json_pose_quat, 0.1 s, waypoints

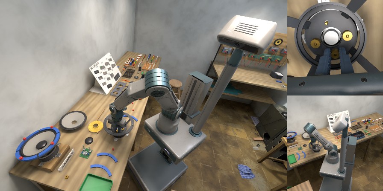R 367 -171 64, 0 0 -100, -52 85 0, 16. Base. Camera 630 359 848, -52 -59 -62, -80 59 10
{"arm": {"position": [0.367, -0.171, 0.064], "rotation": [0.000, -0.270, 0.963, 0.001], "gripper": 0.016}, "base": [0.000, 0.000, 0.000]}

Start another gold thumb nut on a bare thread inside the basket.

{"arm": {"position": [0.366, -0.173, 0.062], "rotation": [-0.001, -0.204, 0.979, 0.001], "gripper": 0.020}}
